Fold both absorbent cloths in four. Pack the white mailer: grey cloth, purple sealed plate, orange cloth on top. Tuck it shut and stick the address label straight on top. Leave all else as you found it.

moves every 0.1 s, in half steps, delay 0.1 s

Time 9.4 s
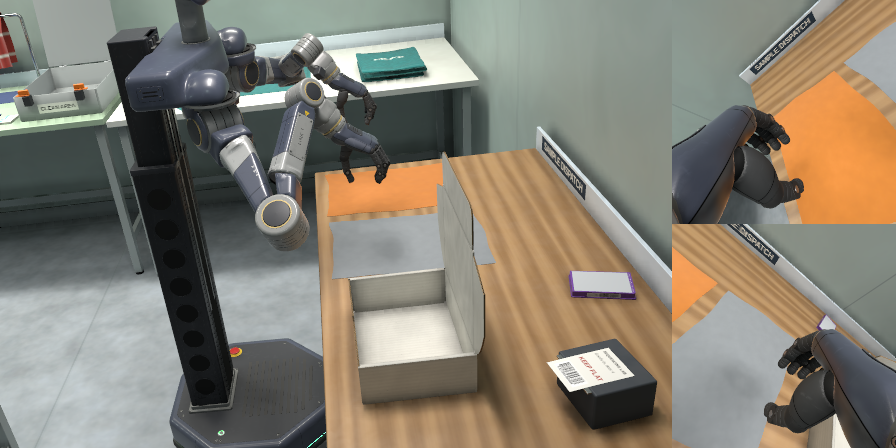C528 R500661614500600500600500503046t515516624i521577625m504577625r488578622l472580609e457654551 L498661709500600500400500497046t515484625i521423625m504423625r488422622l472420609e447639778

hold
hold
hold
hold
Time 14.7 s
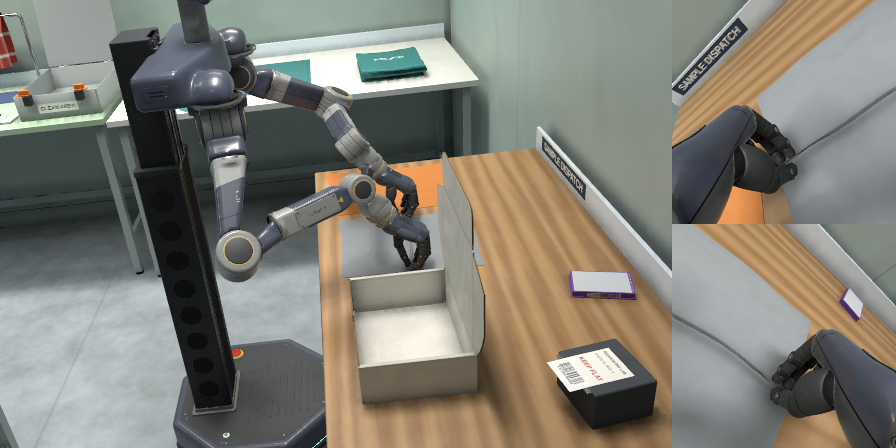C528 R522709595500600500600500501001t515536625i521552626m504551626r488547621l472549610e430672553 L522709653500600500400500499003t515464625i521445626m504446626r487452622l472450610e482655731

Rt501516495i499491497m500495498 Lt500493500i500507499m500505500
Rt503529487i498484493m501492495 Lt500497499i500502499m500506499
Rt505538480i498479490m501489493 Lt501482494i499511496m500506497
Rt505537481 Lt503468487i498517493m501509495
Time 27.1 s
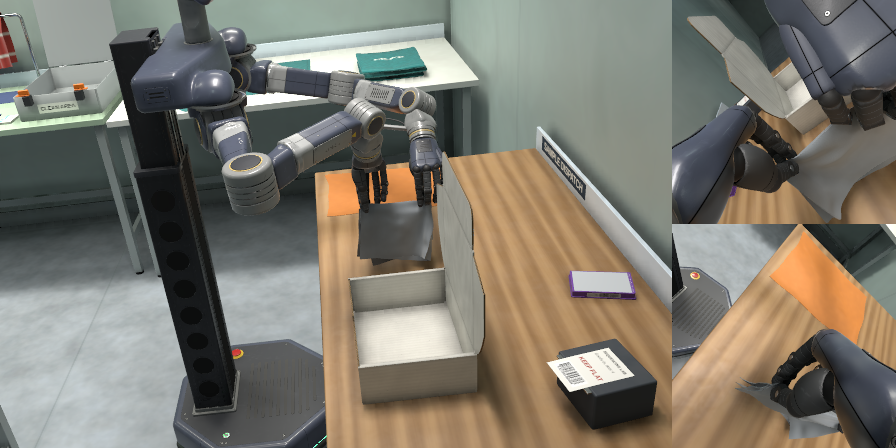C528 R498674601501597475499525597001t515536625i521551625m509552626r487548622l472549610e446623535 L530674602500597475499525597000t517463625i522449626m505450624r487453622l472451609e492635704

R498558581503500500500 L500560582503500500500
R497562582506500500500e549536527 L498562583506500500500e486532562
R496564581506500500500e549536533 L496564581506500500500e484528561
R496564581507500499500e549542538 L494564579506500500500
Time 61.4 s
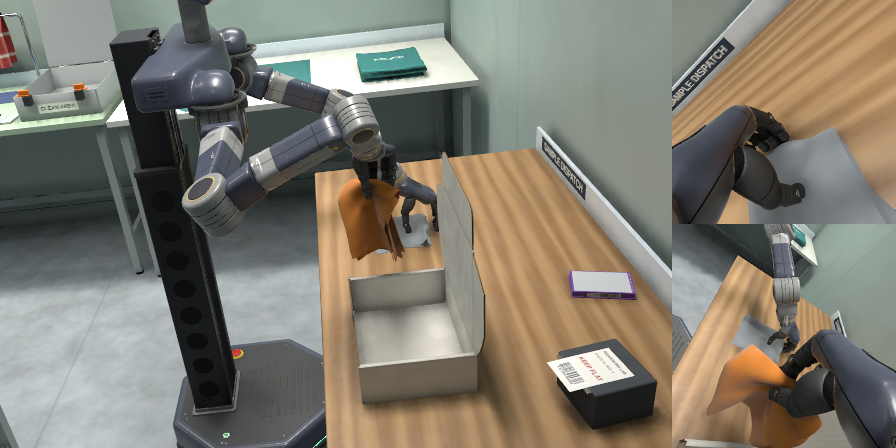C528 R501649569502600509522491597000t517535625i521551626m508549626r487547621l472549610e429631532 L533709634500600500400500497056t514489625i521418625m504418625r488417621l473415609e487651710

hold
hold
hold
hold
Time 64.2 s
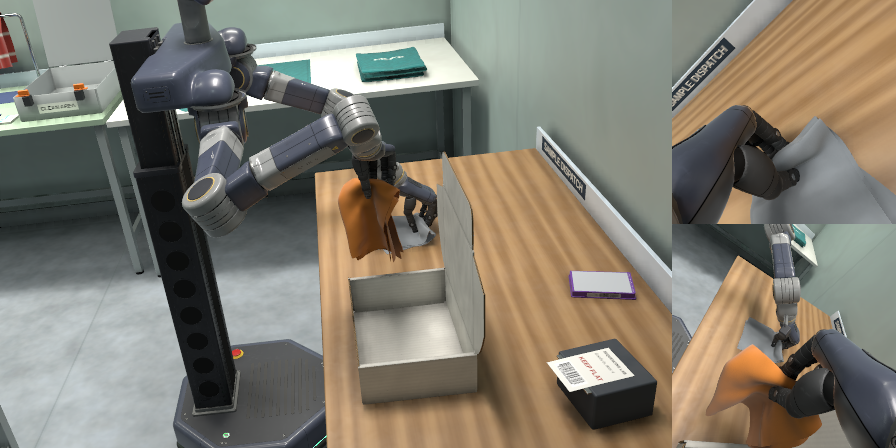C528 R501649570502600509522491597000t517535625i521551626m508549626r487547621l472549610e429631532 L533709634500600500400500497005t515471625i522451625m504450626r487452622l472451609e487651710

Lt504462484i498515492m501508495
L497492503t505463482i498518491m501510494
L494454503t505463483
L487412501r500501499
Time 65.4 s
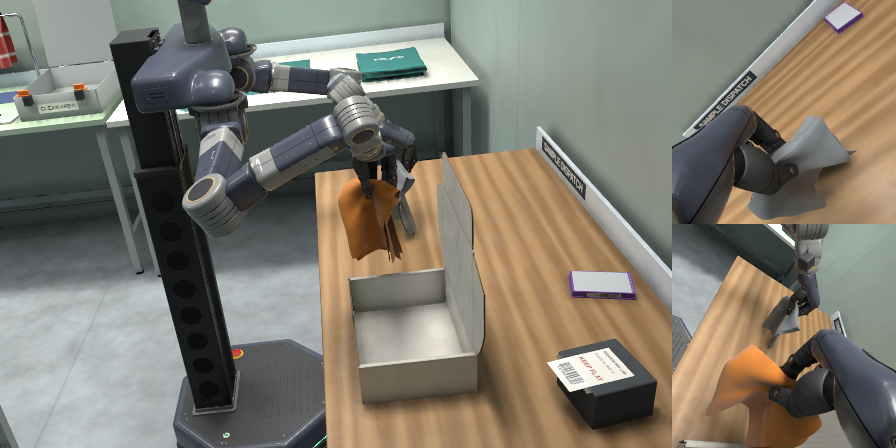C528 R501649570502600509522491597000t517535625i521551626m508549626r487547621l472549610e429631532 L521670645502600498402502518001t516465625i521449626m505450625r487453622l472451609e489637730

R497498506 L479442569497538497500
R499498510 L479448569497536497500e462494589
R500498520 L479458569497536497500e455500585
R500498531 L479468569497538497500e448510578
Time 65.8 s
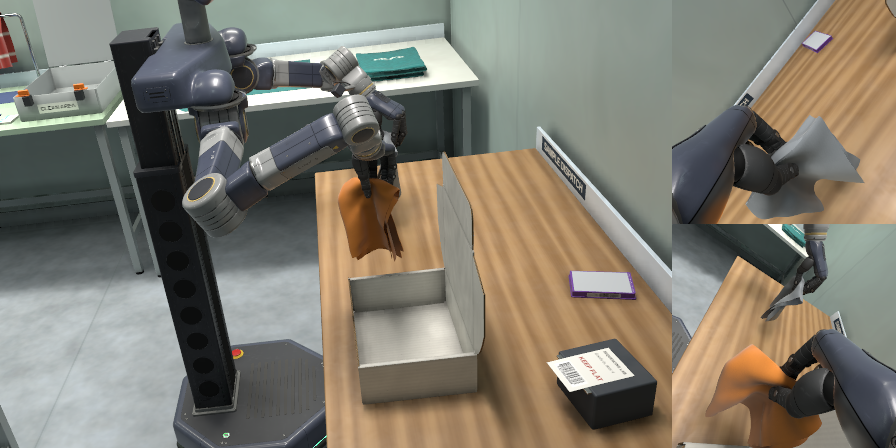C528 R501648571502600509522491597000t517535625i521551626m508549626r487547621l472549610e429631532 L516658659504600495411506544001t516465625i521448626m505450625r487453622l472451609e481636750

R500496540 L479478569497538497500e440522571
R499496547 L479484569497536497500e436526564
R500496548 L479488569497536497500
R501496549 L480492568497538497500
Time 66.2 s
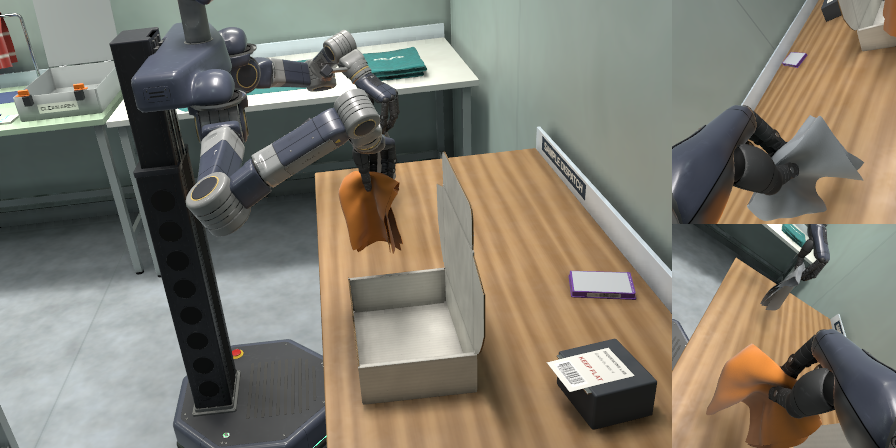C528 R501648578502600509522491597000t517535625i521551626m508549626r487547621l472549610e430631532 L513653672505600492424509565001t517465625i521448626m505450625r487453622l472451609e471640761

R500496551 L480492568497538497500
R500496551e518494501 L479492569497538497500
R500496551e523492503 L479490569497538497500
R500496551e523494503 L479490569497538497500
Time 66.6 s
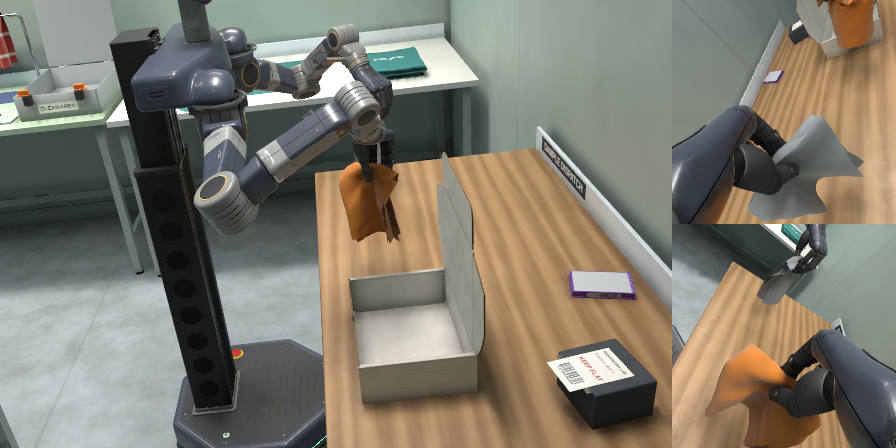C528 R502647591502600509522491597000t517535625i521551626m508549626r487547621l472549610e435631533 L508651689505599487449513585001t517465625i521448626m505450625r487453622l472451609e455648770

R501496549e523492503 L480492568497536497500
R501498549 L480492568497536497500
R500498548 L480490568499538496500i498523489
R499496544 L482492561500534497500
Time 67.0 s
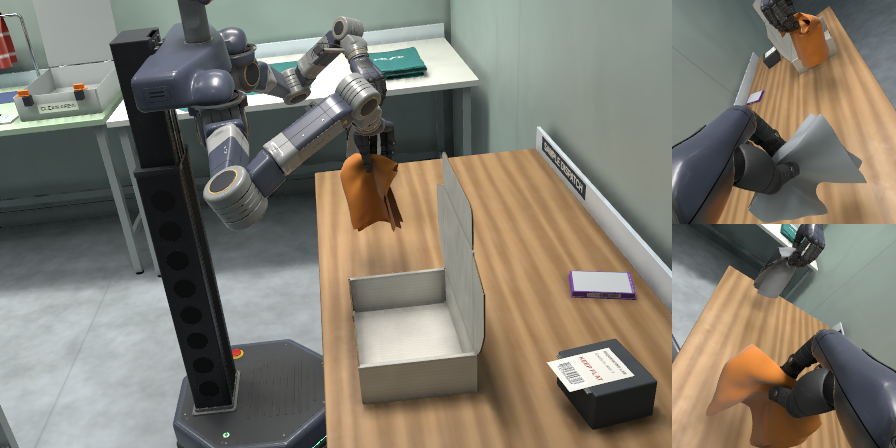C528 R503647602502600509522491597000t517535625i521551626m508549626r487547621l472549610e441629534 L504649704504599483474517595001t518465625i521448626m505450625r487453622l472451609e449650772

R499496527 L487496535500520500500
L494498511500508500500
hold
hold
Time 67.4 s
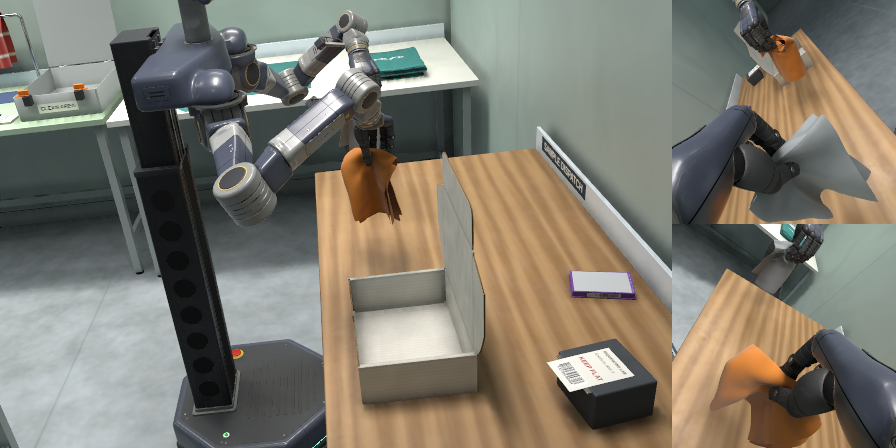C528 R503647606502600509522491597000t517535625i521551626m508549626r487547621l472549610e443629534 L502649710503598482487518598001t518465625i521448626m505450625r487453622l472451609e448650773

hold
hold
R499500499 L499500501
L499500501
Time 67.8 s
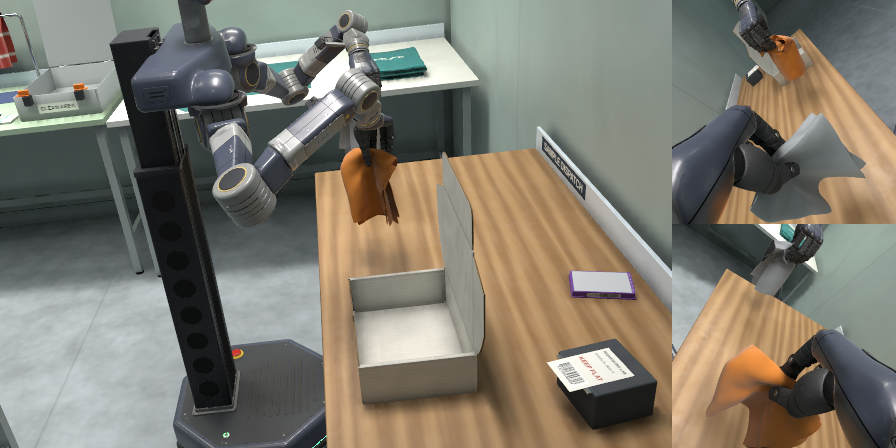C528 R503647606502600509522491597000t517535625i521551626m508549626r487547621l472549610e442629534 L502649710502598483487518598001t518465625i521448626m505450625r487453622l472451609e448650773

L499500501
hold
hold
hold
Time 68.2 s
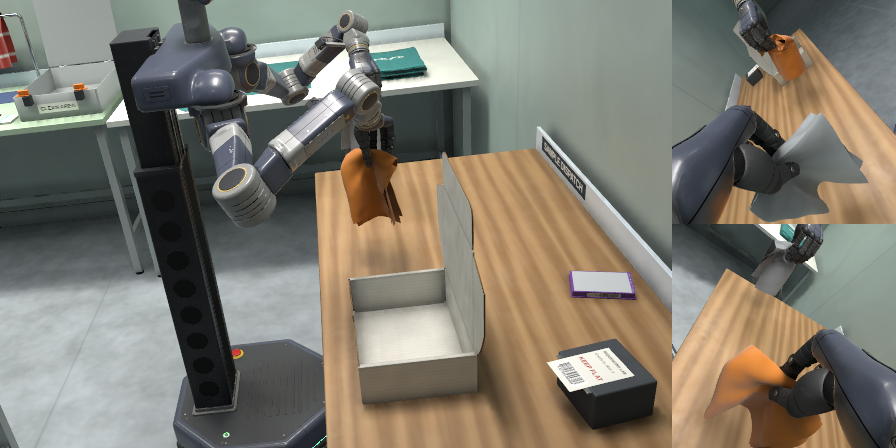C528 R503647606502600509522491597000t517535625i521551626m508549626r487547621l472549610e442629534 L502649710502598483487518598001t518465625i521448626m505450625r487453622l472451609e448650773

hold
hold
hold
B499496500
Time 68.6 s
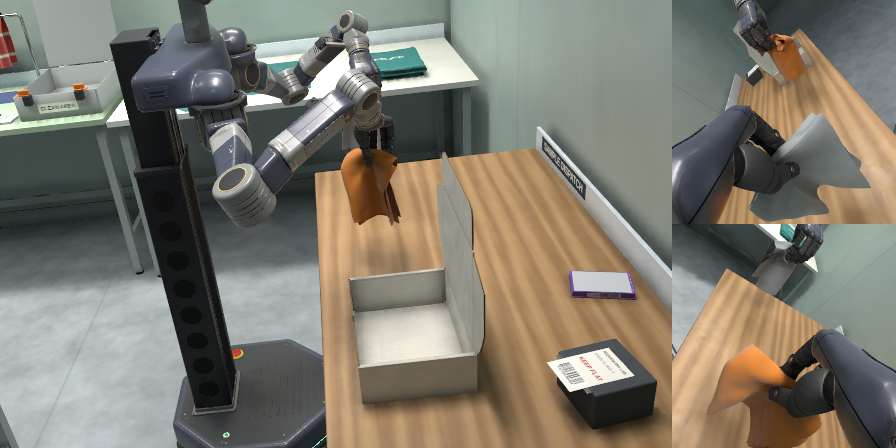C528 R503647606502600509522491597000t517535625i521551626m508549626r487547621l472549610e442629534 L502649710502598483487518598001t518465625i521448626m505450625r487453622l472451609e448650773

B497489500
R497498497500498500500 B495481500
B494474499
R497500492 B492467499
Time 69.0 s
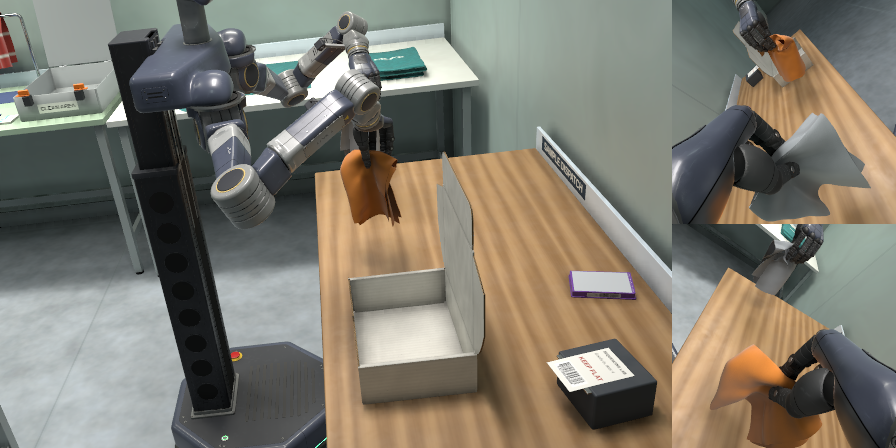C528 R502647601502600508521491597000t517535625i521551626m508549626r487547621l472549610e441629527 L501649705502598482487518598001t518465625i521448626m505450625r487453622l472451609e447650765

B490460499
B488455500
B487450499
B487445499
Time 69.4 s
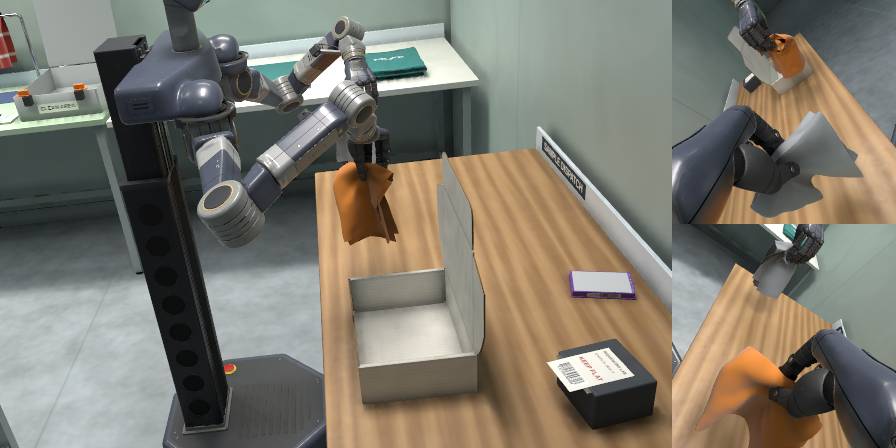C528 R498647582502600509521491597000t517535625i521551626m508549626r487547621l472549610e437629507 L497649686502598483487518598001t518465625i521448626m505450625r487453622l472451609e443650745

B486440499
B484437499
B483435499
B483433499
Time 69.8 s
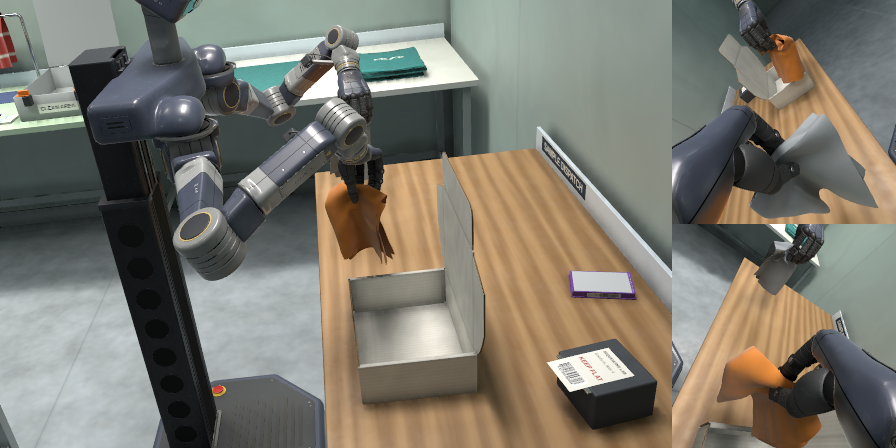C528 R492647554502600509522491597000t517535625i521551626m508549626r487547621l472549610e431629479 L492649659502598482488518598001t518465625i521448626m505450625r487453622l472451609e437650718

B483431499
B483431499
B483432499
B483433498
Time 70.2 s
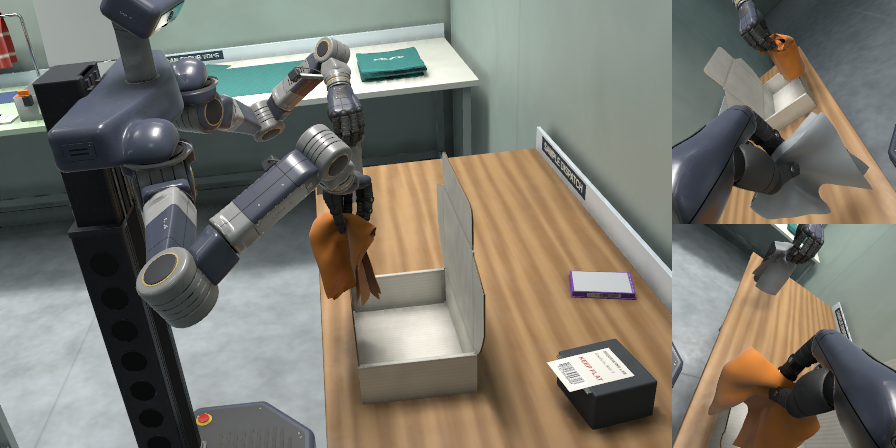C528 R486647524502600509522491597000t517535625i521551626m508549626r487547621l472549610e424629449 L486649628502598483488518598001t518465625i521448626m505450625r487453622l472451609e431650687

B484435499
B485438499
L497500503 B486442499
B486446499
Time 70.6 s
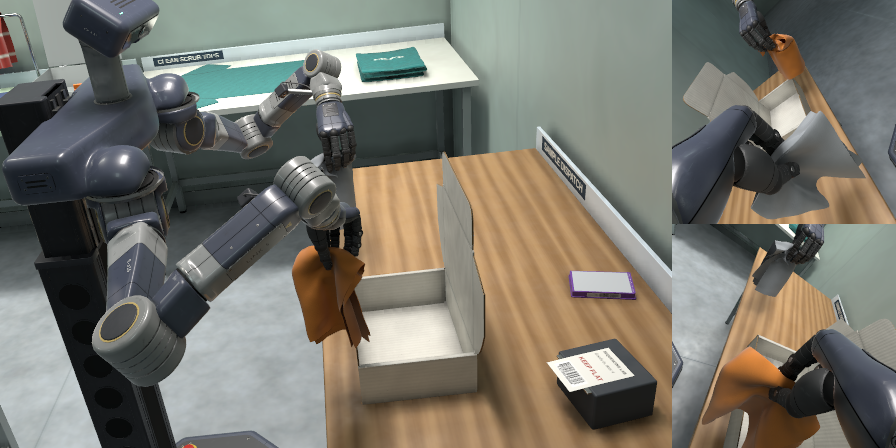C528 R480647498502600509522491597000t517535625i521551626m508549626r487547621l472549610e419629427 L481649602502598483488517598001t518465625i521448626m505450625r487453622l472451609e427650666

B488451499
B489457499
B491463499
B492470500
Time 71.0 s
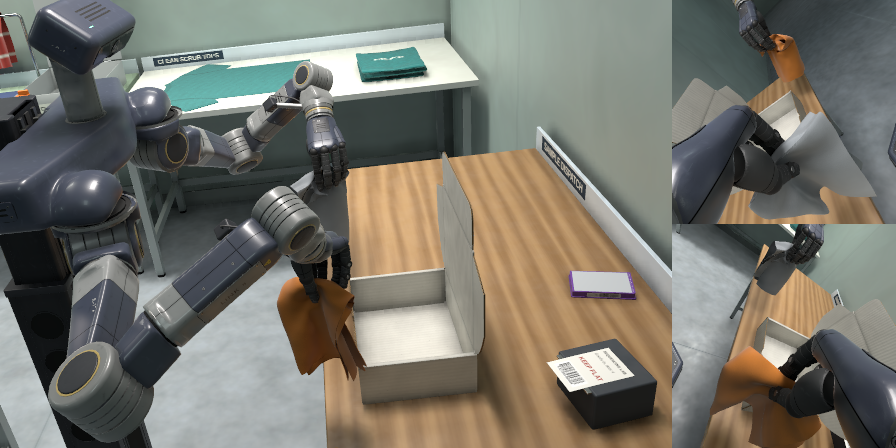C528 R475647473502600509523491597000t517535625i521551626m508549626r487547621l472549610e413629401 L475649577502599483489517598001t518465625i521448626m505450625r487453622l472451609e422650639

B494477500
B496484500
B498491500
hold
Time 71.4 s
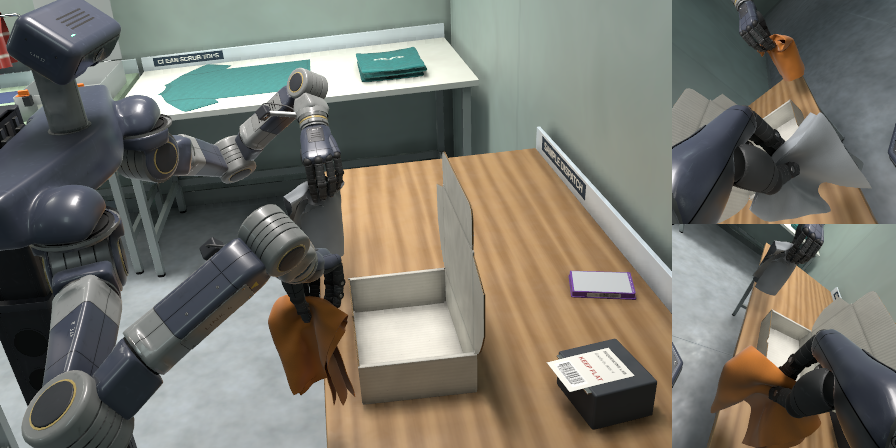C528 R472647464502600509523491597000t517535625i521551626m508549626r487547621l472549610e411629394 L473649568502598483489517598001t518465625i521448626m505450625r487453622l472451609e420650632

hold
hold
hold
hold
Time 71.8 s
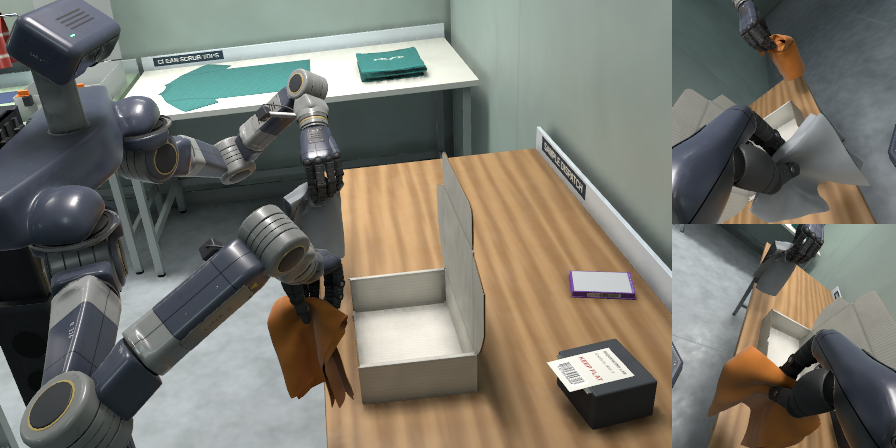C528 R473647465502600509523491597000t517535625i521551626m508549626r487547621l472549610e411629394 L474649569502598482489518598001t518465625i521448626m505450625r487453622l472451609e420650632

hold
hold
hold
hold
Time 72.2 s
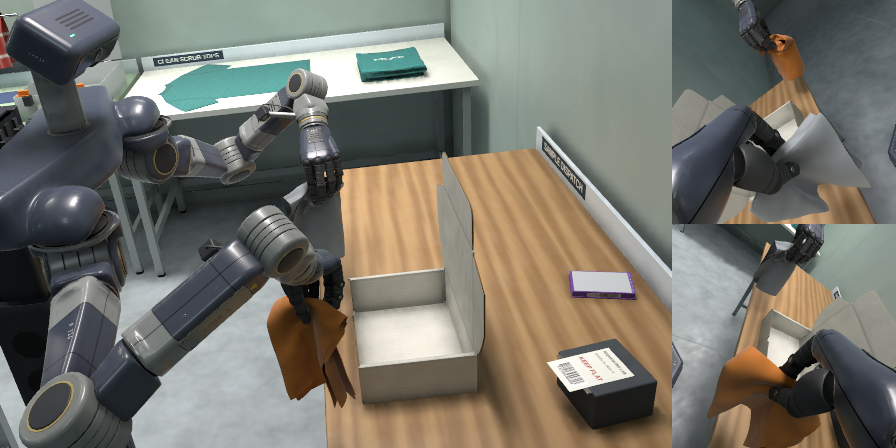C528 R472647464502600509523491597000t517535625i521551626m508549626r487547621l472549610e411629394 L473649568502598483489518598001t518465625i521448626m505450625r487453622l472451609e420650632

hold
hold
hold
hold
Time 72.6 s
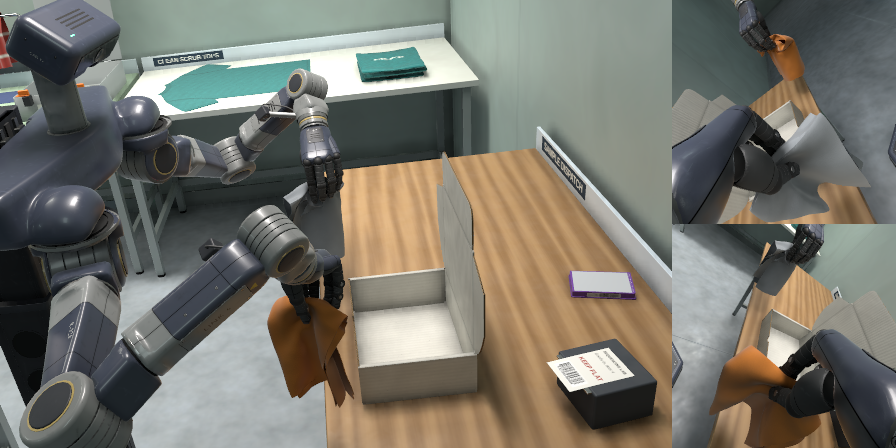C528 R472647464502600509523491597000t517535625i521551626m508549626r487547621l472549610e411629394 L473649569502598483489518598001t518465625i521448626m505450625r487453622l472451609e420650632

hold
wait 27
L541508499500502500500
L585516497500506500500
L603520496500506500500e567470473
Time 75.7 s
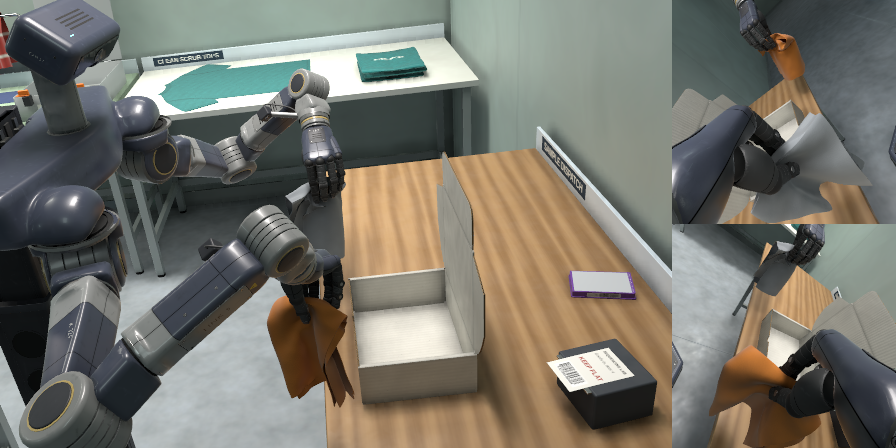C528 R472647464502600509523491597000t517535625i521551626m508549626r487547621l472549610e411629394 L480650568502598482490518598001t518465625i521448626m505450625r487453622l472451609e426649629

L602520495501506499500e564468470
L595522490501506499500e564468465
L582526483501506499500
L562536469
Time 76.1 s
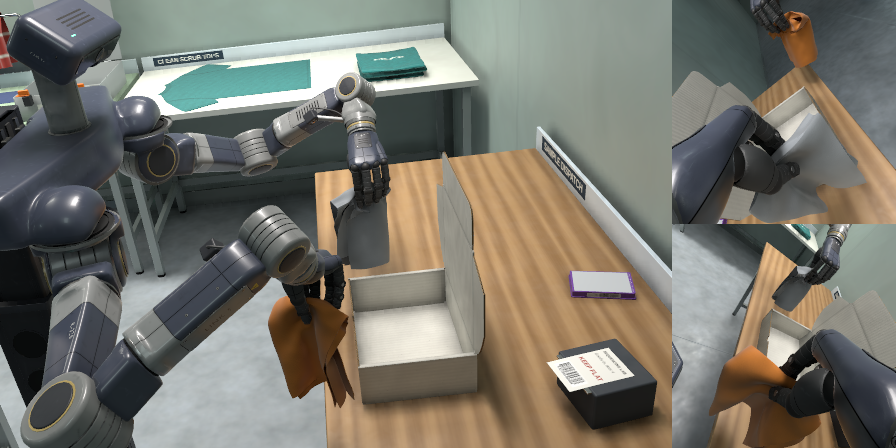C528 R473647464502600509523491597000t517535625i521551626m508549626r487547621l472549610e411629394 L499654567500598483494517598001t518465625i521448626m505450625r487453622l472451609e437643624

L544546453503500497500
L526554441504500499500
L511560432506500500500
L504560428507500499500
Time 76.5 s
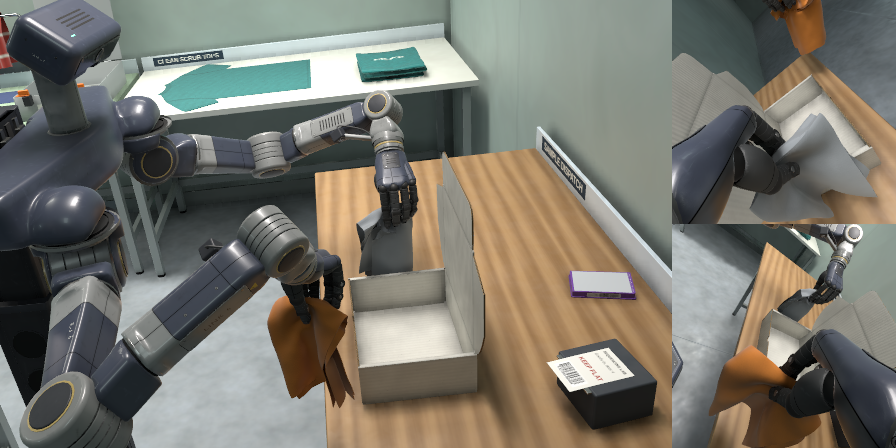C528 R473647464502600509523491597000t517535625i521551626m508549626r487547621l472549610e411629393 L510666556500599485496515599001t518465625i521448626m505450625r487453622l472451609e446645614

L503556426510500499500e516514468
L502554428510500499500e520508466
L500554429510500499500e520508463
L500554429511500500500
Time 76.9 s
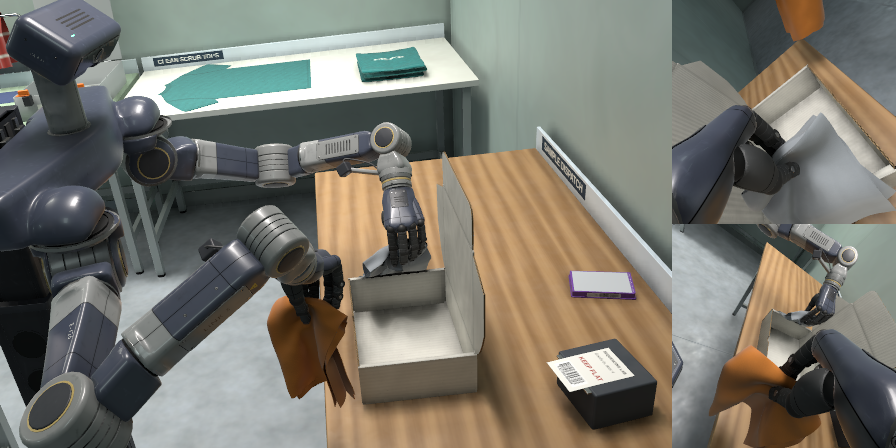C528 R472647464502600509523491597000t517535625i521551626m508549626r487547621l472549610e411629393 L511677542500600491496509600001t518465625i521448626m505450625r487453622l472451609e449648608

L502552431511500500500
L502552434513498499500
L500552435514500500500
L500550438516500499500
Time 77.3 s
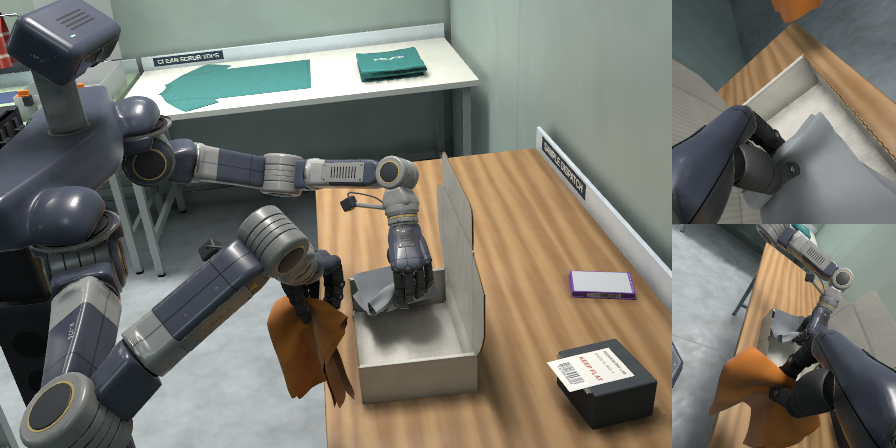C528 R473647464502600509523491597000t517535625i521551626m508549626r487547621l472549610e411629393 L512691525500600502496498600001t518465625i521448626m505450625r487453622l472451609e454649595

L500548441518500499500
L500546443517500500500e521486436
L500542446514500500500
L500536455
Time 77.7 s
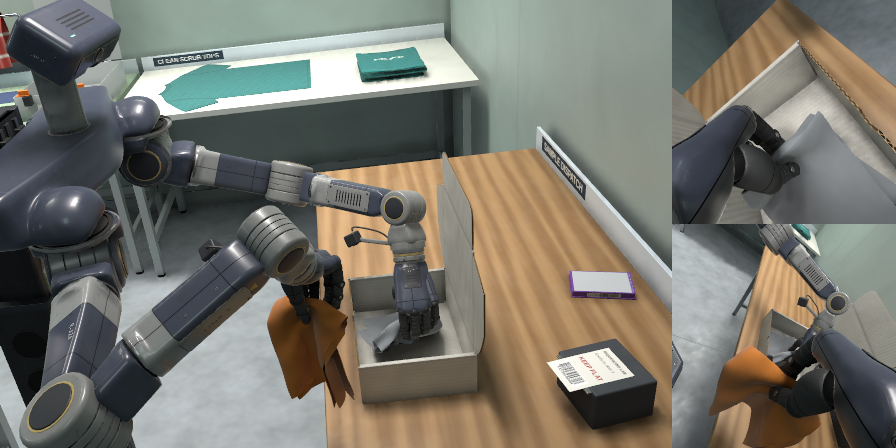C528 R473647464502600509523491597000t517535625i521551626m508549626r487547621l472549610e411629393 L512702512499599515496485599001t518465625i521448626m505450625r487453622l472451609e459647581

L500528466501500499500t502464483i497522490
L499514484t500476490i499512495m500502498r499493501l498494501
L497504497t498499498i499492499m499486500r499483501l498482502
Lt497516500i500480500m499481500r500476500l500476500
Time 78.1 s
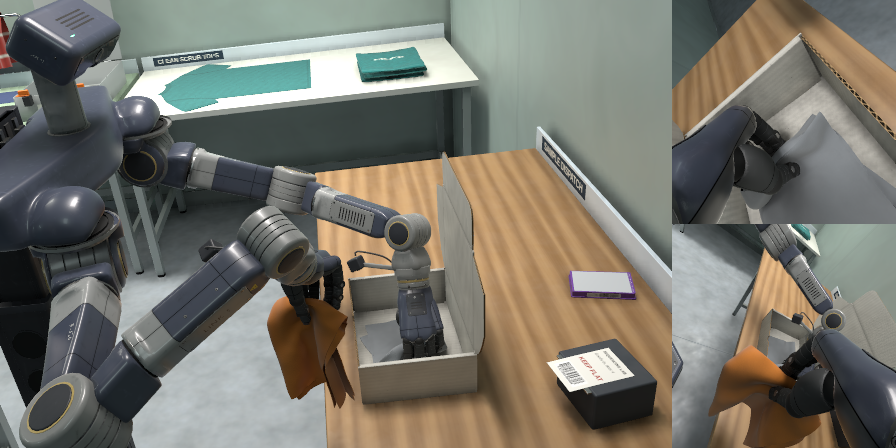C528 R472647464502600509523491597000t517535625i521551626m508549626r487547621l472549610e411629393 L513707506499598518496482598001t518465625i522449626m505449626r487451622l472450610e459648576

Lt497520500i499477499m500478500r500483500
Lm500486500r501491499l501492499
Lt500506500i499493500r501494499l501494499
Li500499500m500499500
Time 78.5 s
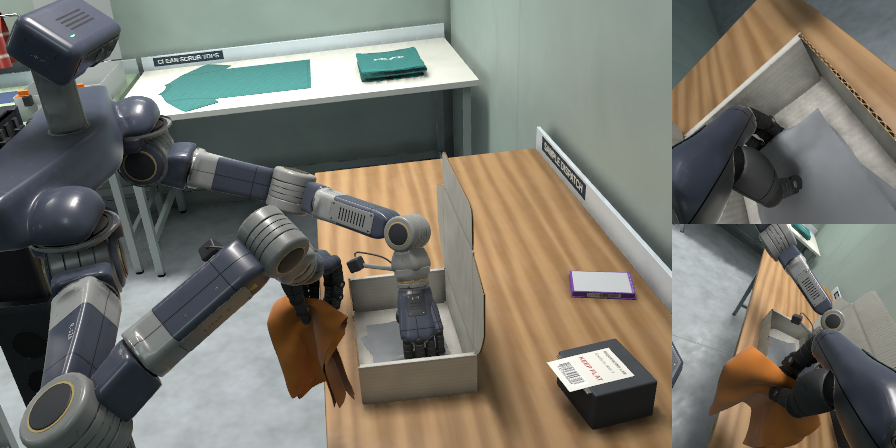C528 R472647464502600509523491597000t517535625i521551626m508549626r487547621l472549610e411629393 L513707506499599517496483598043t515482624i521425625m504425625r487428622l472426610e459648576

Lt500499500r500497500
hold
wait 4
L497496503
hold
